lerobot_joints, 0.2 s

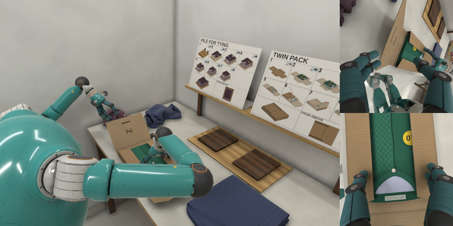R joints 80 61 -67 113 -101 57 -96, 473 -67 53, 15 45 -88, 97 -25 4, 126, tips 0 -73 147, 12 73 146, -12 73 147. L joints 36 55 14 115 -95 96 -40, 472 280 172, 33 -54 -78, 14 -79 60, 73, tips 0 46 145, 12 -46 147, -12 -42 146. Torso joints 440. Base. Camera -79 -715 757, 63 62 -47, 70 -72 -1
{"right_j1.pos": 80.1, "right_j2.pos": 60.6, "right_j3.pos": -67.0, "right_j4.pos": 113.4, "right_j5.pos": -100.6, "right_j6.pos": 57.2, "right_j7.pos": -96.0, "right_grip.pos": 100, "right_thumb_x.pos": 0.0, "right_thumb_y.pos": -73.2, "right_thumb_z.pos": 146.5, "right_index_x.pos": 11.5, "right_index_y.pos": 73.4, "right_index_z.pos": 146.1, "right_middle_x.pos": -11.5, "right_middle_y.pos": 72.9, "right_middle_z.pos": 146.8, "left_j1.pos": 36.4, "left_j2.pos": 54.7, "left_j3.pos": 13.8, "left_j4.pos": 115.4, "left_j5.pos": -95.1, "left_j6.pos": 95.7, "left_j7.pos": -39.7, "left_grip.pos": 58, "left_thumb_x.pos": 0.0, "left_thumb_y.pos": 46.4, "left_thumb_z.pos": 145.3, "left_index_x.pos": 11.5, "left_index_y.pos": -46.0, "left_index_z.pos": 146.6, "left_middle_x.pos": -11.5, "left_middle_y.pos": -42.2, "left_middle_z.pos": 146.1, "t1.pos": 439.5, "forward.pos": 0.0, "left.pos": 0.0, "turn_left.pos": 0.0}

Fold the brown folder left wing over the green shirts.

{"right_j1.pos": 80.0, "right_j2.pos": 60.5, "right_j3.pos": -67.0, "right_j4.pos": 113.4, "right_j5.pos": -100.7, "right_j6.pos": 57.0, "right_j7.pos": -95.9, "right_grip.pos": 100, "right_thumb_x.pos": 0.0, "right_thumb_y.pos": -73.2, "right_thumb_z.pos": 145.5, "right_index_x.pos": 11.5, "right_index_y.pos": 73.3, "right_index_z.pos": 146.1, "right_middle_x.pos": -11.5, "right_middle_y.pos": 70.9, "right_middle_z.pos": 147.7, "left_j1.pos": 36.4, "left_j2.pos": 54.4, "left_j3.pos": 13.8, "left_j4.pos": 115.5, "left_j5.pos": -95.0, "left_j6.pos": 95.5, "left_j7.pos": -39.5, "left_grip.pos": 57, "left_thumb_x.pos": 0.0, "left_thumb_y.pos": 46.8, "left_thumb_z.pos": 146.0, "left_index_x.pos": 11.5, "left_index_y.pos": -45.7, "left_index_z.pos": 146.6, "left_middle_x.pos": -11.5, "left_middle_y.pos": -38.8, "left_middle_z.pos": 146.3, "t1.pos": 439.3, "forward.pos": 0.0, "left.pos": 0.0, "turn_left.pos": 0.0}
